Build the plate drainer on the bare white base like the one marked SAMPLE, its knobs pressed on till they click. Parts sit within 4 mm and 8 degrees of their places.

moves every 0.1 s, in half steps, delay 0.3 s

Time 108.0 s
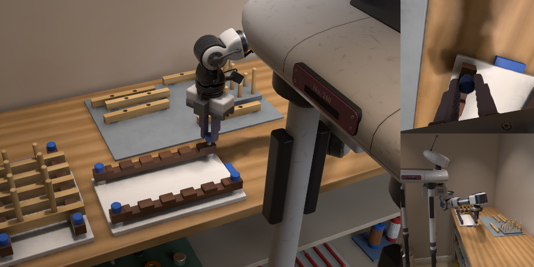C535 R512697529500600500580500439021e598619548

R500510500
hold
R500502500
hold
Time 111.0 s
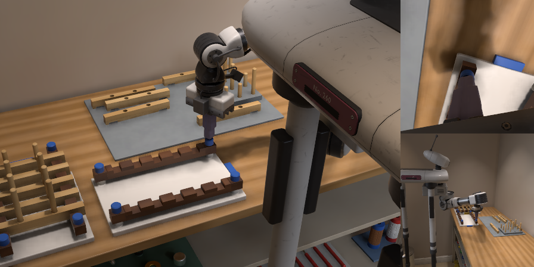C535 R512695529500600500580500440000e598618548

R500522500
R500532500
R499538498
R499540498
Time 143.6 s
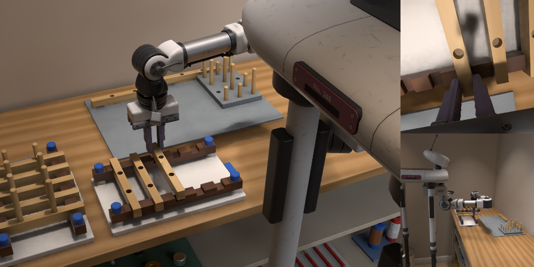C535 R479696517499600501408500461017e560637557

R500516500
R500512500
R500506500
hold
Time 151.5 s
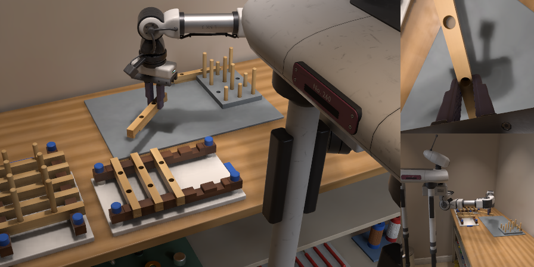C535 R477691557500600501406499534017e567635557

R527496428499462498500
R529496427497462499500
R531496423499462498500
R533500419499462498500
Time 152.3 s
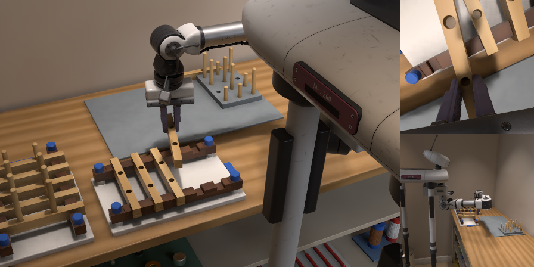C535 R489690526500600501402500479017e574634557

R506528484500492500500
R502516496
hold
hold
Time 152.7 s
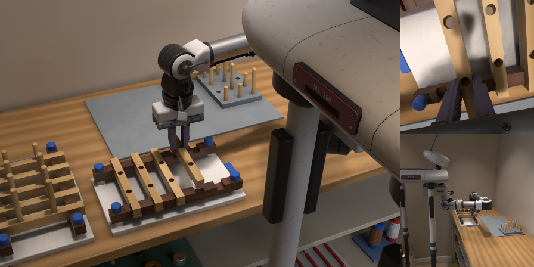C535 R494695514500600500408500461017e573638557

hold
R500506500499500498500
R499512503
R498518501
R500518500
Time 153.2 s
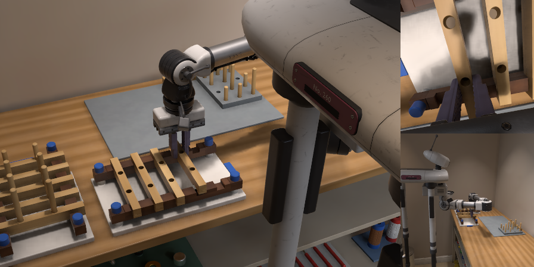C535 R494697514500600500408500460017e573639557

R502516499
R500510500
R500506500
hold
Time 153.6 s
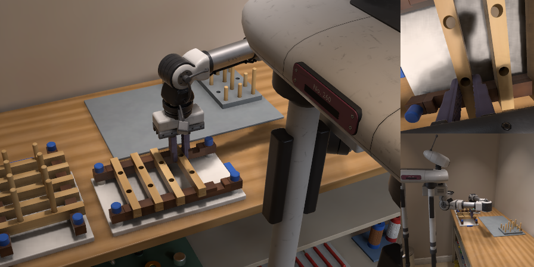C535 R494701514500600500408500460017e573641557

hold
R500502500500500500519
hold
hold
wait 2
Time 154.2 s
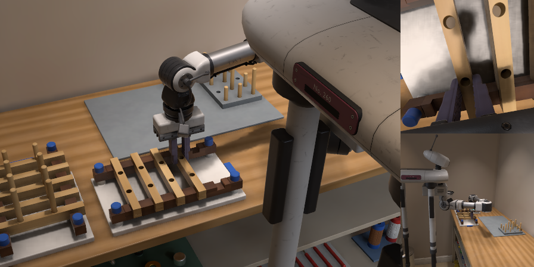C535 R494702514500600500408500460017e573641557

hold
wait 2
R500482500
R500464500
R500448500
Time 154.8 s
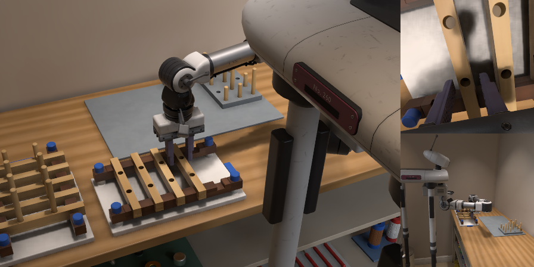C535 R494702514500600500408500460036e573641557

R500446500
R500462500
hold
hold
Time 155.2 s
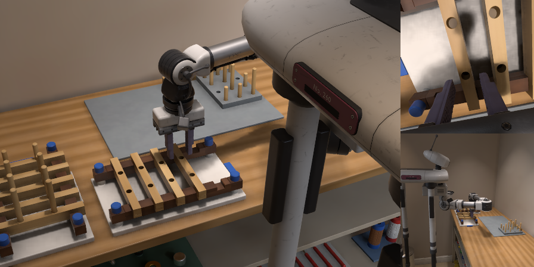C535 R494696514500600500408500460036e573638557

hold
hold
hold
B500495500
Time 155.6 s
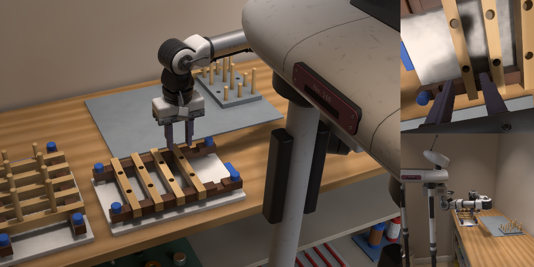C535 R494691514500600500408500460036e573635557

B500486500
B501475500
B501468500
B501465500
B501466500
B501470500
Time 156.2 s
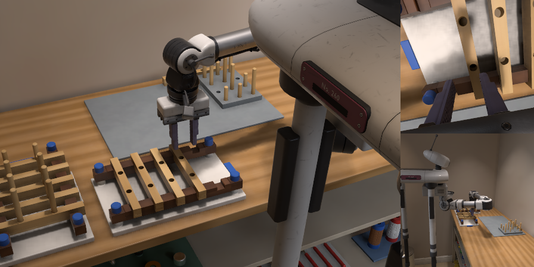C535 R498691516500600500408500460036e578635559

B500477500
B500487500
hold
hold
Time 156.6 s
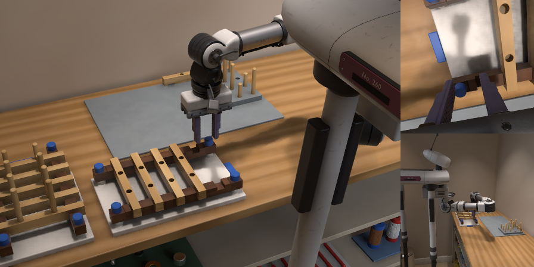C535 R511691522500600500408500460036e590635565

hold
hold
hold
hold
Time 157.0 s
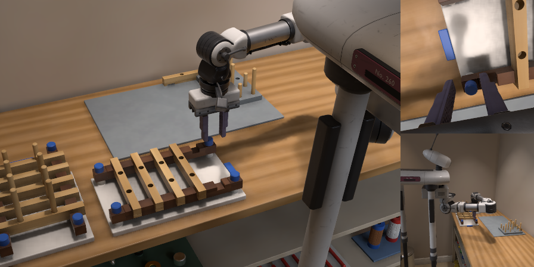C535 R514691523500600500408500460036e593636566

hold
R498486511500504500500
R495474525500508500500
R486478556499520503500
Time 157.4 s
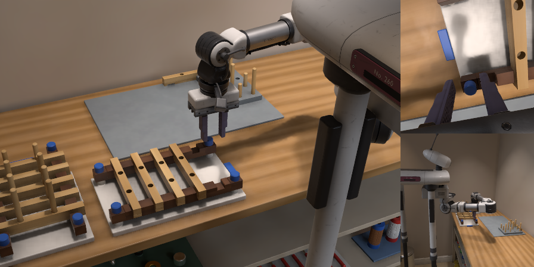C535 R514691523500600500408500460036e593635566

R480490584499532503500
R477502598499538503500
R478508595500538504500
R479512590500538504500
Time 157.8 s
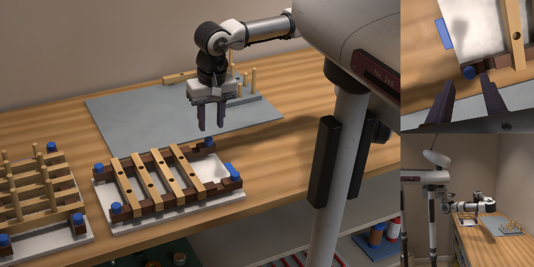C535 R512687531499600500405499470036e595634566

R480512587500540504500
R479510585500540504500
R480510584500540504500
R481510581502538503500
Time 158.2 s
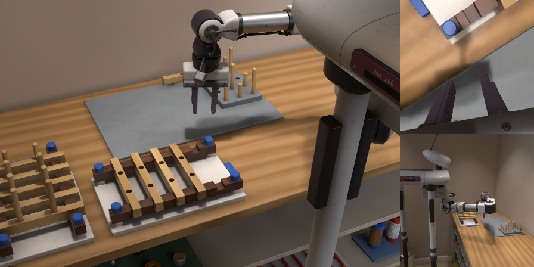C535 R508689550496600500400496497036e599635566

R480510580503538505500
R480510580503538505500
R481510581502540503500
R482508583502540503500
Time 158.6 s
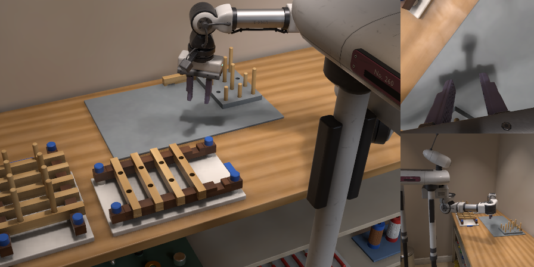C535 R504691568494600502403494525036e598636566

R481508581503538505500
R482510583503538505500
R482510583504540502500
R482510586504540502500
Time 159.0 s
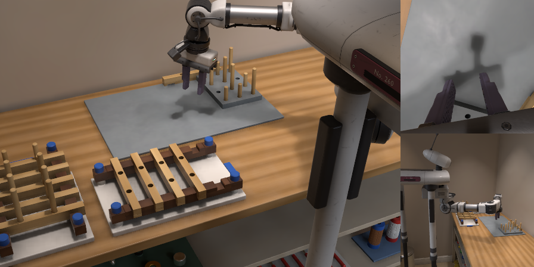C535 R500693585492600505414491551036e594637566

R479510590505538504500
R479510592505538504500
R479512592504538502500
R481512588504534502500
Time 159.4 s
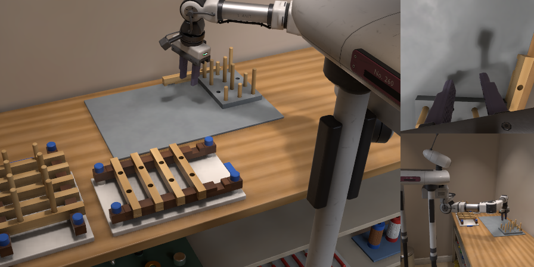C535 R496695602492599509432488573036e587638567

R484514579504530502500
R488514555504520502500
R492514532503510501500
R496510512
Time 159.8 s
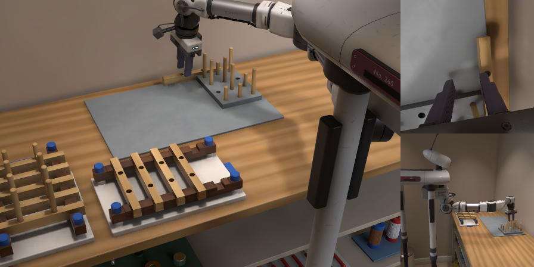C535 R492697621493599513453485587036e575640566

hold
hold
R500500500
R498502501
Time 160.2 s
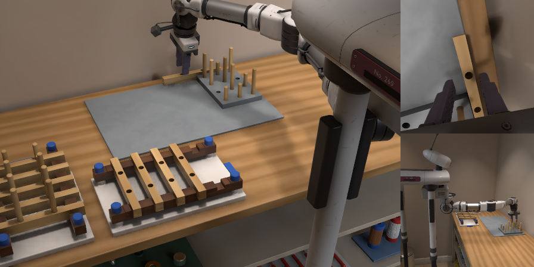C535 R491699627493599515460484590036e568642565

R498516504
R498530504
R498536504
R498532504
R498524504
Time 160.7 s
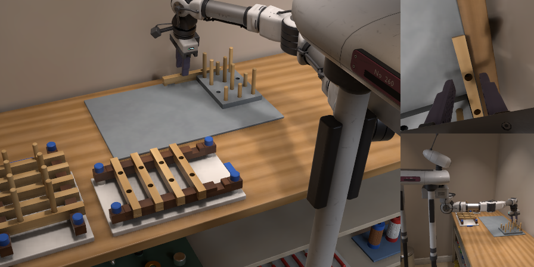C535 R491701627493599515459484590036e567642565

R499518503
hold
hold
hold
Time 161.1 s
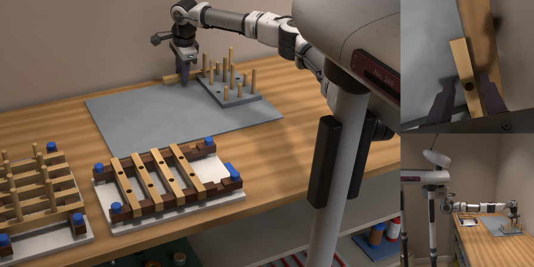C535 R490707628493599515459484590036e566646564

R500500500500502500464
hold
hold
hold
hold
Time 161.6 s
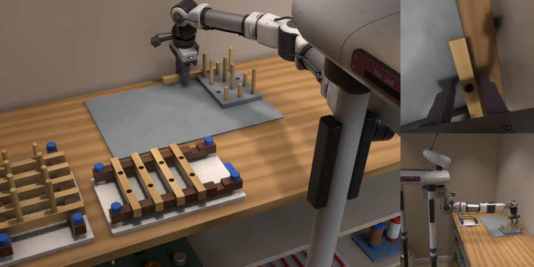C535 R490708628493599515460484590036e566646564

hold
hold
hold
R500492500
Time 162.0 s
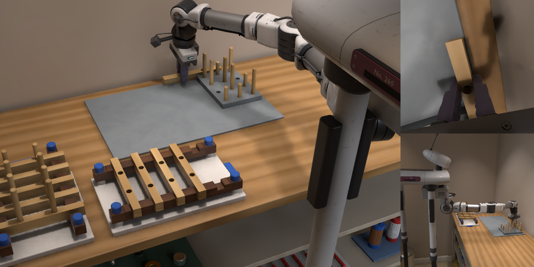C535 R490708628493599515460484590017e565646564

R500486500
R500476500
R500466500
R500436500
R500410500
R501392494500498500500
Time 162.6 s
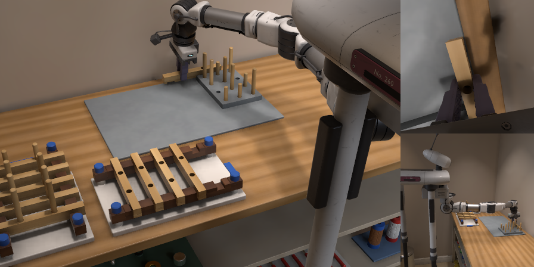C535 R490706628493599515460484590017e566645564

R504392483500494500500
R508406454499486498500e537458502
R514430422498478497500
R518460398496470498500
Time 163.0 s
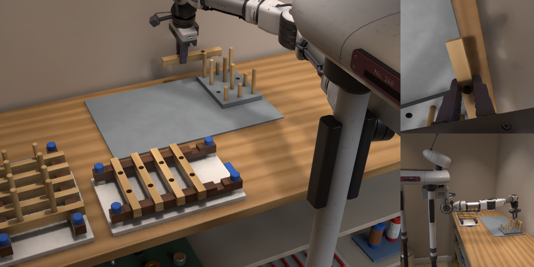C535 R490689628493599515460484590017e566637564

R521482389496464498500
R520502387496462498500
R520510387495462496500
R518516388493460497500
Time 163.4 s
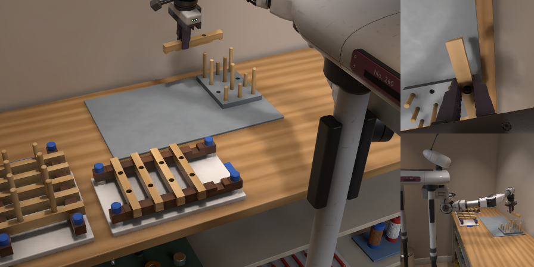C535 R493674614492599513447484583017e577629565

R518518391495460496500
R518518395495460496500
R518518395495460496500
R519516397495460496500
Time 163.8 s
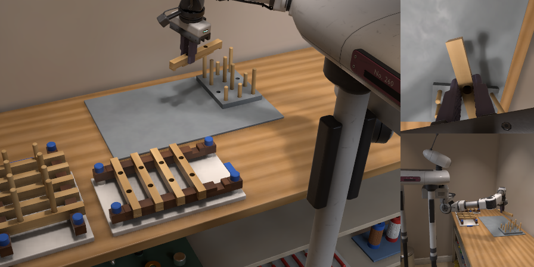C535 R497675591491599509426487566017e589629565

R519516397498460497500
R519516400498460497500
R519516400498460497500
R519516400497462495500e497512502
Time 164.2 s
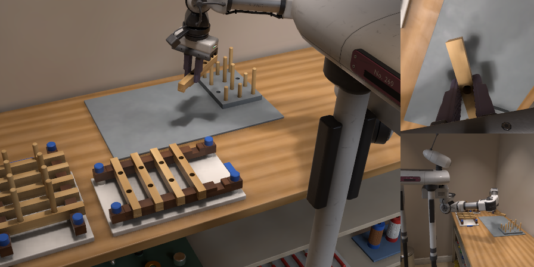C535 R501679570492600505410491543017e595631565

R519516397498462494500e488512503
R518516395500462496500
R520516394500460496500
R520516392500460496500
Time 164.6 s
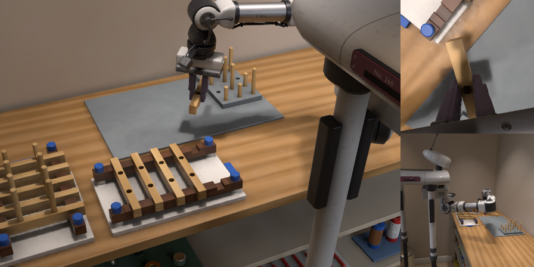C535 R504682549494600502402494516017e596632565

R522518390500462496500
R521522389500464496500
R520528394500466496500
R516538411499472498500
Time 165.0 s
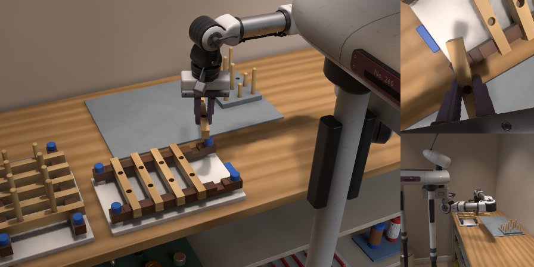C535 R508685527497600501401497488017e591633566

R513546432499480498500
R508542461499490498500
R502530482500496500500
R500516496
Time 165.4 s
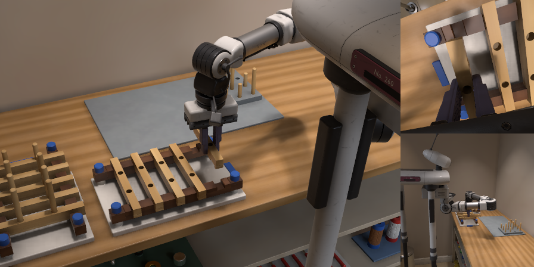C535 R512691506499600501406499465017e580634566

hold
hold
hold
hold
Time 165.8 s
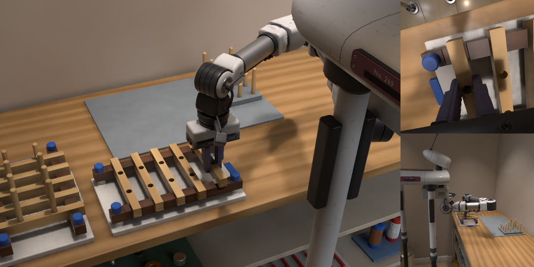C535 R513698500500600500408500461017e576637566

hold
hold
R498498501
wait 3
R500508500
R500514500
R500518500
R500518500
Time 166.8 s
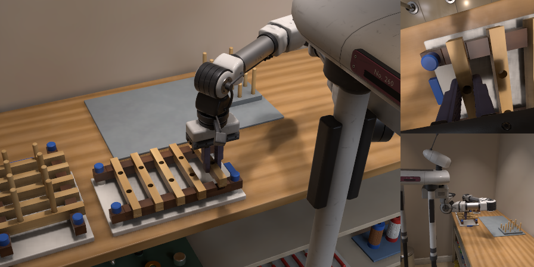C535 R513698501500600500408500461017e576637566

R500516500
R500512500
hold
hold
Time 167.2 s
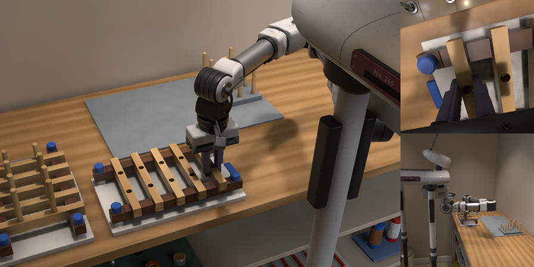C535 R513701501500600500408500461017e575638566

R500502500500500500519
hold
hold
hold
hold
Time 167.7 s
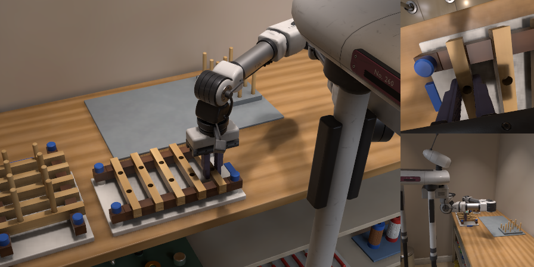C535 R513703501499600500408500461017e575639566

hold
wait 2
R500492500
R500484500
R500476500
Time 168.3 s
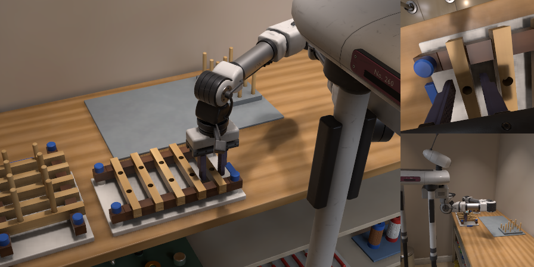C535 R513703501500600500408500461036e575639566

R500470504
R504458524e524490501
R506452551500500500493
R512462581
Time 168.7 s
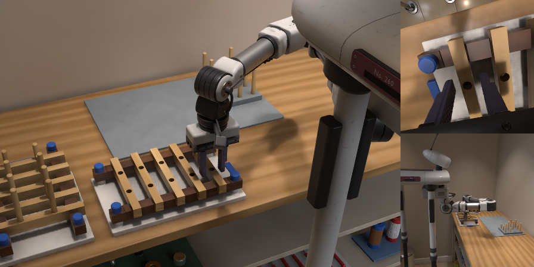C535 R513699501499600500408500461036e576638566

R514476603
R515484612
R516486613
R516488613502500499500
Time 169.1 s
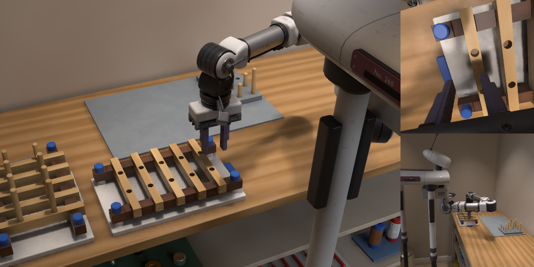C535 R515691513499600500408500461036e585635566

R515488612
R515488612
R515488612
R515488612
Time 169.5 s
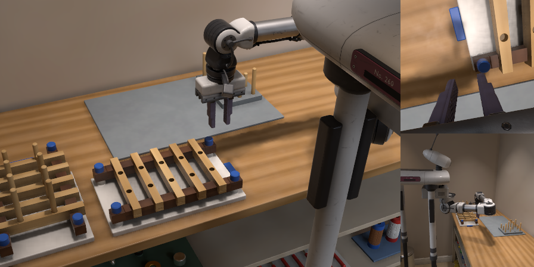C535 R518688536500600500408500461029e602636565

R516488613
R516488613
R515488612
R515488612
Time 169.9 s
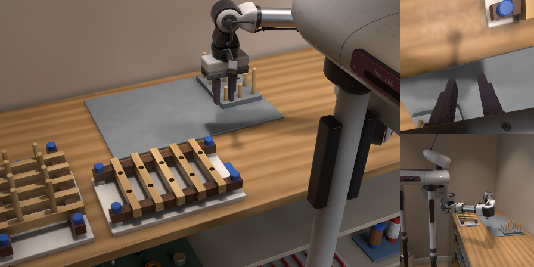C535 R522685559500600500408500460029e611637563

R515488612
R513486613
R514488610
R512494599
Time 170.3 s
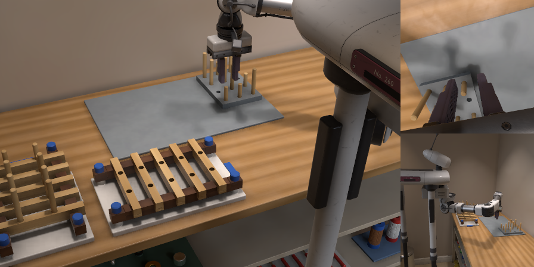C535 R525683583500600500408500461029e613636563

R510502582
R506510553
R502516529
R500512512
